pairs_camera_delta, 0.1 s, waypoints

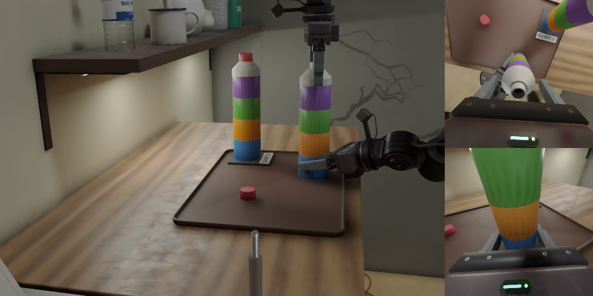R 208 32 1150, -76 13 63, 59 -24 77, 68. L 206 -157 1093, 3 96 28, 9 -28 95, 89. Base. Camera 393, -3 -96 -28

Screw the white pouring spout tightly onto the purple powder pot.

R: position x=+0 y=+0 z=-1 rotation rx=-0.4 ry=-0.2 rz=+0.1 grip=-9 | L: position x=-1 y=-14 z=-5 grip=-6 | base forward=+0 left=+0 turn_left=+0.0
